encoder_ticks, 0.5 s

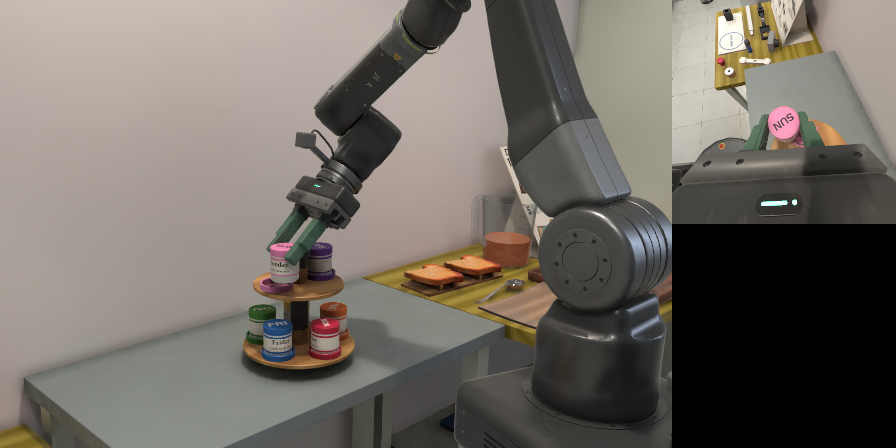R joints -17 34 93 54 60 65, 450 243 991, -12 70 -71, 99 17 0, 41. Torso joints 486. Camera -567 652 1309, 87 -42 -24, -43 -90 1
1855,2438,3110,2664,2730,2791,41,486

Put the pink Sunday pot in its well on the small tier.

1868,2491,3056,2661,2737,2785,37,486
